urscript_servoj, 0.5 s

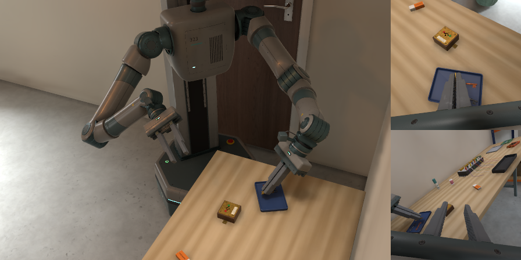R joints 22 46 -14 142 18 -78 -106, 621 -315 145, 95 5 -32, -12 -85 -51, 40. L joints 77 -2 -48 34 -101 85 -63, 797 -75 40, -4 -58 -82, -100 3 2, 3. Torso joints 558. Camera 1589 -574 1026, -75 25 -62, 37 93 -7
servoj([0.3785, 0.8094, -0.2424, 2.4828, 0.3138, -1.3595, -1.8475]) # right
rq_move(175) # right
servoj([1.3418, -0.0291, -0.8406, 0.5896, -1.7570, 1.4901, -1.1060]) # left
rq_move(249) # left
set_torso([0.558])

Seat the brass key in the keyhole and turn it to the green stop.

servoj([0.4012, 0.6671, -0.2772, 2.4367, 0.1905, -1.4045, -1.7997]) # right
servoj([1.2528, -0.0274, -0.7940, 0.8989, -1.8986, 1.4144, -0.4670]) # left
rq_move(254) # left
